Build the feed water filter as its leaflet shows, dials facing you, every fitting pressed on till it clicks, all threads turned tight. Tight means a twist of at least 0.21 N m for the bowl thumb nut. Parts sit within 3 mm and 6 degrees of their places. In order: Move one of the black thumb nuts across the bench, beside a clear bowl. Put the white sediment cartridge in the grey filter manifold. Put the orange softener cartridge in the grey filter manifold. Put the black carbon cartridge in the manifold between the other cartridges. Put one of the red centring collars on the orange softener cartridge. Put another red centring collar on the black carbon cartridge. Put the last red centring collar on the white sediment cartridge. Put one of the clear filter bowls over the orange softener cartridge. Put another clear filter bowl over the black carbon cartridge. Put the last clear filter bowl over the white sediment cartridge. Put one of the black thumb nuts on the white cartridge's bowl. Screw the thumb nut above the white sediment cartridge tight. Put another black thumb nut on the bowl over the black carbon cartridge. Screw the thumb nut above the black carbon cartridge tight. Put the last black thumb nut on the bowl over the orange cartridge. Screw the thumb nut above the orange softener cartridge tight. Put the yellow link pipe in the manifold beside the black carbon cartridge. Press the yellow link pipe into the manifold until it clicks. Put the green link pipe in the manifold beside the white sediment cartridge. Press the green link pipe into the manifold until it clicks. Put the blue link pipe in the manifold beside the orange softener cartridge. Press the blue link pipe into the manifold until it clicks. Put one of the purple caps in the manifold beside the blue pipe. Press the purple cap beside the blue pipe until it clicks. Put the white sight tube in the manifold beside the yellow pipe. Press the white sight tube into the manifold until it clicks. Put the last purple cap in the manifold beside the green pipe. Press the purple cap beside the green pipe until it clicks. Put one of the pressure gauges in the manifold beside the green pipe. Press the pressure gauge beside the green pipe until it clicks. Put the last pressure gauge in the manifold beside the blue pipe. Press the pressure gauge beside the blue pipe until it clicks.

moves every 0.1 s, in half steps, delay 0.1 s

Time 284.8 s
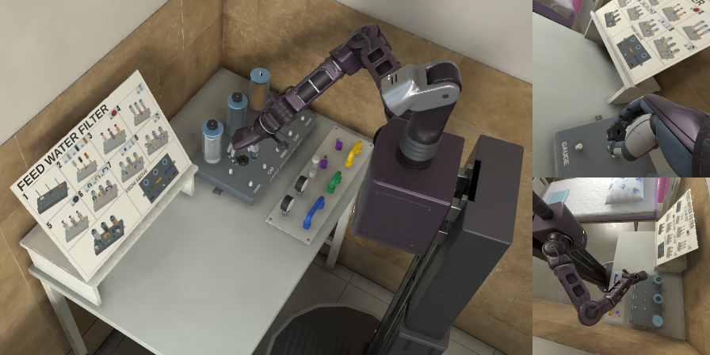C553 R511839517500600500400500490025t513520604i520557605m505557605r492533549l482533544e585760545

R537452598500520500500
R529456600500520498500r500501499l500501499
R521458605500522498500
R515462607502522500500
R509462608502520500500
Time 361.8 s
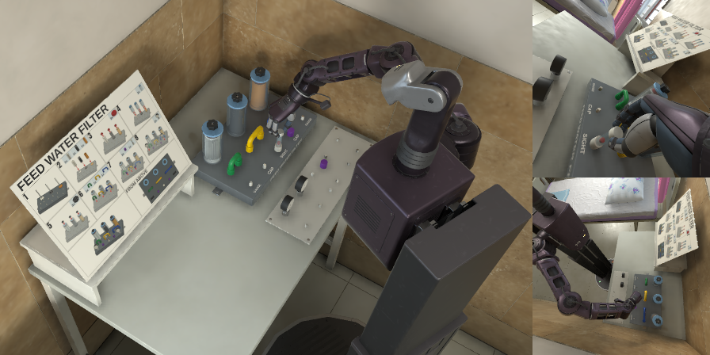C553 R535841542499600501413499451014t513525605i520551605m505551606r492535547l482535543e600760528

hold
Rt500508498i499496499m500496498r500501499
Rt500503500i500499500m500499500r500501500
Rt500499500i500501500m500501500r500499500
Rt500497500i500503500m500503500r500499500
Rt500495500i500505500m500505500
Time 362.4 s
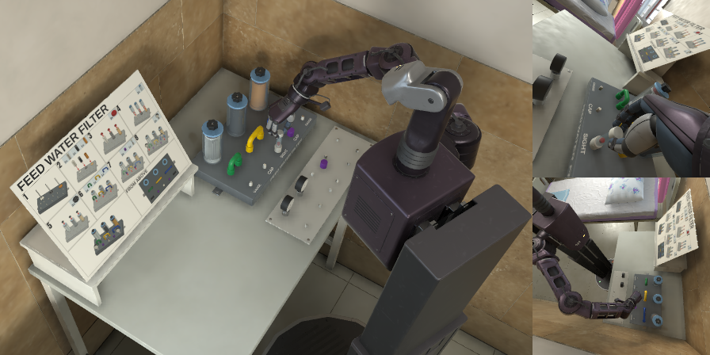C553 R535841542499600501413499451016t513523605i520552606m505552606r492536547l482535543e600760528

Rt500490499i500512499m500513499r500500503l500500501
Rt500494500i500509500m500509500r500499503l500499504
Rr500499506
Rl500499502
Rt500501500l500500501
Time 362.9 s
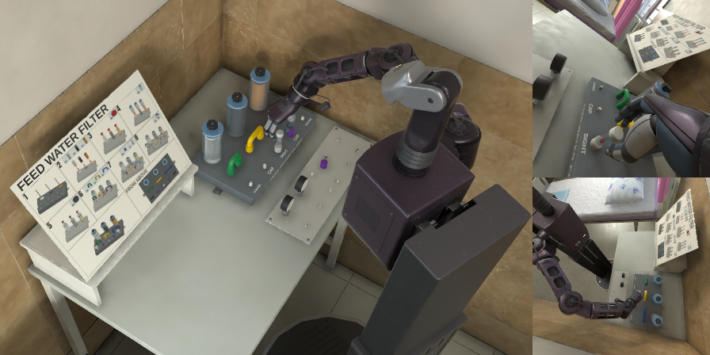C553 R535842542499600501413499451035t512515605i520563605m505563606r492534551l482534546e600760528

Rr500500502l500500501
Rr500500502
R500494497l500500501
R503478500l501499502
R508466504l501499502
R523472509
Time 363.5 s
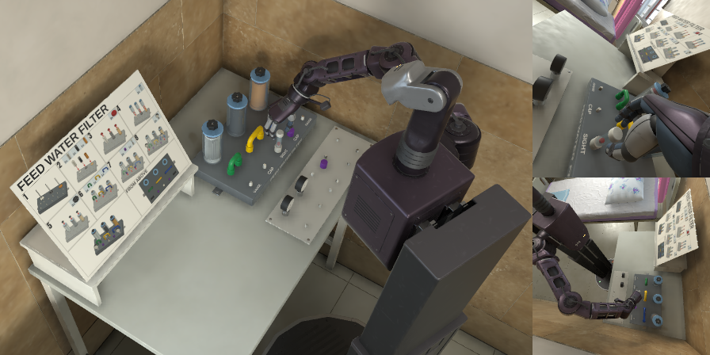C553 R535840542499600501413499451035t513516605i520563606m505563606r492534555l482533548e601759528

R533488514500500497500l500500501
R526502512
R511512504
R503520497
R502524499
